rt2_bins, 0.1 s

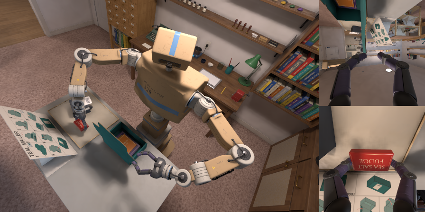R 486 -308 969, 21 -1 -98, 6 100 0, 88, tips 0 -54 146, 0 51 147. L 447 188 1199, 24 -91 -34, 97 26 0, 26, tips 0 22 146, 0 -21 147. Base. Camera 614 323 1932, -53 -29 -79, -63 76 15

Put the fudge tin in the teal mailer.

0 112 138 132 128 127 130 106 128 127 128 128 129 128 128 128 128 128 128 128 202 128 128 128 128 128 128 128 128 128
